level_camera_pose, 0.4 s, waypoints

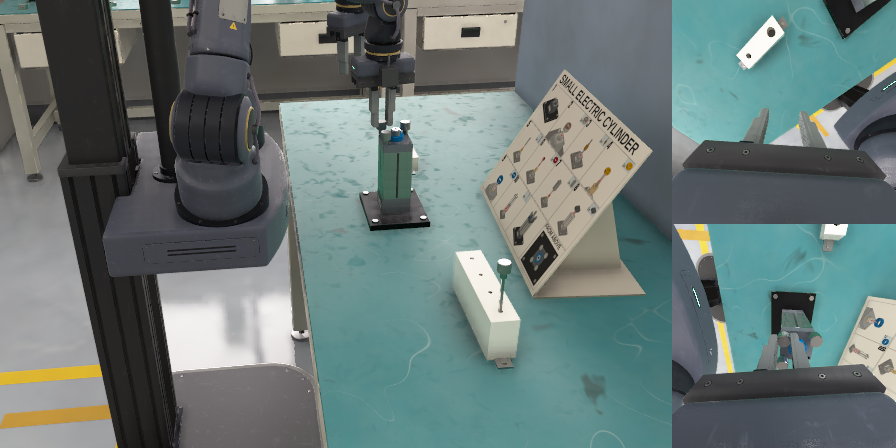R 81 490 1313, 0 100 0, 97 0 25, 17. L 27 457 1557, 0 100 0, -62 0 -78, 43. Base. Camera 680, -1 48 88, 100 1 0
R520623578500600500597500525017 L507614639500600500438500422043 B500500500

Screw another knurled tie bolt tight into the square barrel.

R520623578500600500597500478027
